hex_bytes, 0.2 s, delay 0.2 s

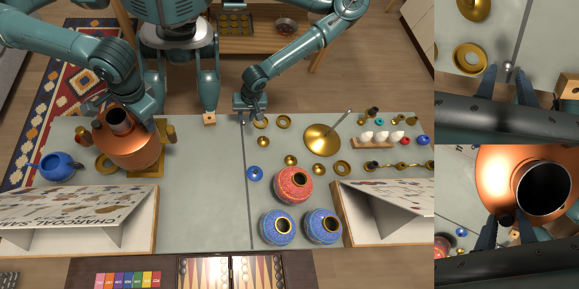R -170 505 304, 0 100 1, -76 0 65, 31. L 124 725 464, 1 100 -1, -100 1 -3, 31. Base. Camera 770, 2 90 44, 100 -2 0

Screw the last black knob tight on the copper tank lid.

801803807816804272B7D800800800800800800B6B800800800
